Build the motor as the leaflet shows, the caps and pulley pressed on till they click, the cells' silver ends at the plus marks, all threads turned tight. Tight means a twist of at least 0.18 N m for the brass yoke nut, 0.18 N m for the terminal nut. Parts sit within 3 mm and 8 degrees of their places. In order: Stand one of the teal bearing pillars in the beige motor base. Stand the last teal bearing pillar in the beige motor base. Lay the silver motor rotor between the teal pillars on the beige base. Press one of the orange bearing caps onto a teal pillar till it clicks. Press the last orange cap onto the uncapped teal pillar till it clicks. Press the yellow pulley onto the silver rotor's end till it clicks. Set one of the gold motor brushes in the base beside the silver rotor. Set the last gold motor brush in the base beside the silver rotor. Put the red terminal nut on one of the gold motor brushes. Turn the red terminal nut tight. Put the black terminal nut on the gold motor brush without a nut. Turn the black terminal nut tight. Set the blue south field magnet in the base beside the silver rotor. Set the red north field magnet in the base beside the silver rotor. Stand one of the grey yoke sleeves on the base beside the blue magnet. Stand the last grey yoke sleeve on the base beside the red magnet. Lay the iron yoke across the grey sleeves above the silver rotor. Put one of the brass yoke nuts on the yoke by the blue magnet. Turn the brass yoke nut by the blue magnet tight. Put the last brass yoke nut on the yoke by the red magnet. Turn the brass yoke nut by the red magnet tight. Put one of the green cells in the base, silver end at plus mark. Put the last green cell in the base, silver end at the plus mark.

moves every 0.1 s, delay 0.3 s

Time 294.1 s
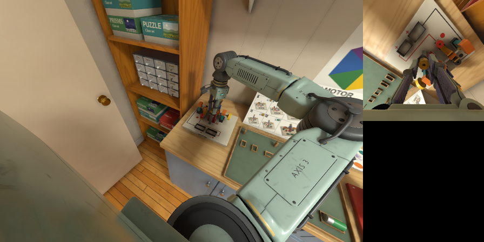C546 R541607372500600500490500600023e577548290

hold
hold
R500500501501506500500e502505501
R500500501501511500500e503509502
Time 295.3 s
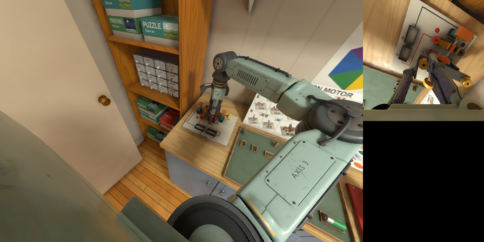C546 R541607373500600500516500599023e578550290

R501500501500506500500
R501500501500510500500
R501500501501508500500
hold
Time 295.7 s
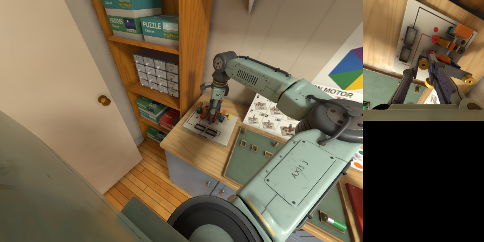C546 R541607373500600500521500598023e577550290

hold
R501500501500507499500
R501500501500511499500
R501500501500508500500
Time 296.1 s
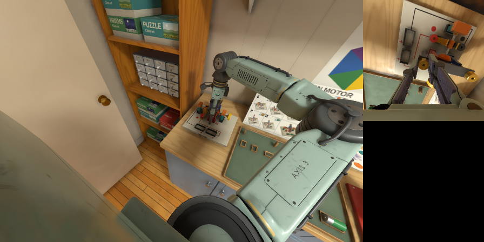C546 R541607373499600500527500596023e578550290

hold
hold
R501500500500501499510
R501500500500501499507
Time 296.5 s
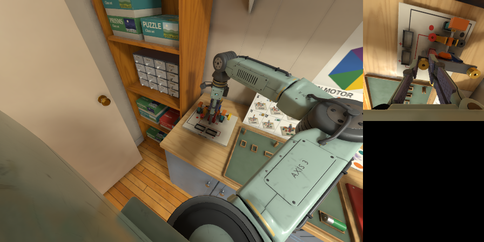C546 R541607373500600500536500593023e577549290

hold
hold
hold
hold
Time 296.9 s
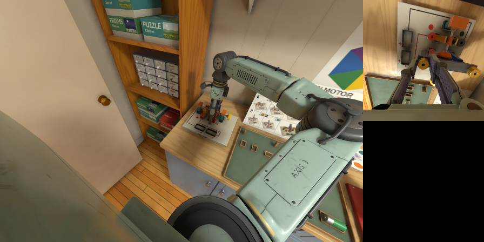C546 R541607373500600500537500593030e577549290

R500492500
R501485498500499500500
R507484490500496500500
R514487479500492500504e511493477
R524492466500487501500e519496463
R532497454500483501511e524502451
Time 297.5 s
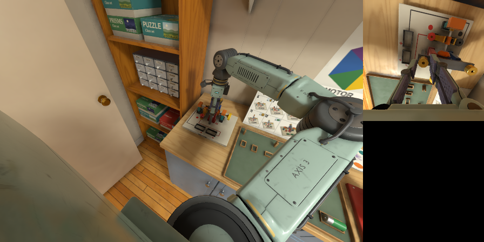C546 R542603372501600500536500593030e578547288

R536500448500480500500e524505444
R536501447499479500509
R536502446499479500500
R536503447499480500512
